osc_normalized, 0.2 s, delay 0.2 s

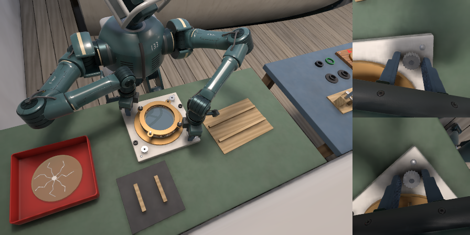R 262 -103 882, -1 0 -100, -88 47 1, 36. L 466 103 881, 1 0 -100, 95 -31 1, 38. Base. Camera 787 -193 1652, -45 30 -84, 39 91 11

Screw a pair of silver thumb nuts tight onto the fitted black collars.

[-0.002, 0.003, 0.003, 0.000, 0.000, 0.000, 0.66, 0.001, 0.004, 0.003, 0.000, 0.000, 0.000, 0.66, 0.000, 0.000, 0.000]
